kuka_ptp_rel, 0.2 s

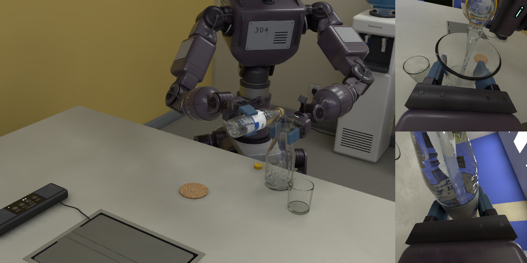R joints 43 33 -8 88 -150 24 -81, 825 -268 275, 96 28 -4, 5 -3 100, 57. L joints 71 23 -61 71 -138 6 19, 761 -136 196, 55 -82 -17, -83 -56 0, 61. Torso joints 202. Camera 2257 -735 918, -89 19 -41, 20 98 2

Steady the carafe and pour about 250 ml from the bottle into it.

R: PTP_REL {A1 0.13, A2 0.19, A3 -0.10, A4 0.18, A5 -0.20, A6 0.57, A7 -0.11}
R: GRIP(53.8)
L: GRIP(52.8)
